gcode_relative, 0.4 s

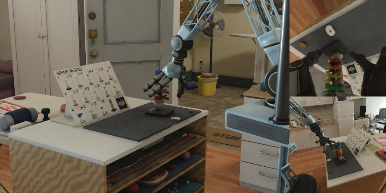R 663 81 141, 28 3 -96, 22 97 10, 86, tips 0 -62 176, 30 125 157, 0 48 177, -30 125 157. Base. Camera -864 1511 638, 75 -62 -24, -64 -77 0

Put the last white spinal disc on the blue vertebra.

G91 G1 X-37.2 Y-16.4 Z-42.3 A-6.3 B4.2 C26.5 S62.1
M100 (thumb) 0.0 9.7 -1.4
M100 (middle) 0.0 -7.7 -11.2
